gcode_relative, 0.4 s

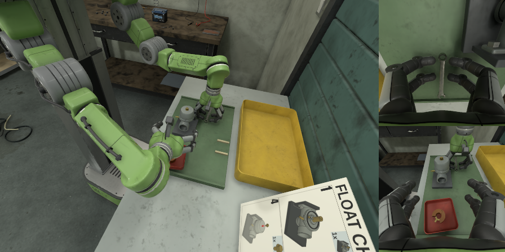R 473 -109 137, -18 86 -47, 98 21 0, 101, tips 18 -59 146, 18 59 146, -18 59 147, -18 -59 147. L 506 134 18, 0 0 -100, -99 -13 0, 22, tips 18 19 131, 18 -19 131, -18 -19 131, -18 19 131. Base. Camera 657 -460 591, -26 64 -72, 90 43 7

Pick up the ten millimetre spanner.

T1 G91 G1 X0.0 Y0.0 Z0.0 A0.0 B0.0 C0.0 S101.6
T2 G91 G1 X-0.3 Y-0.1 Z-8.2 A0.0 B0.0 C0.0 S22.5
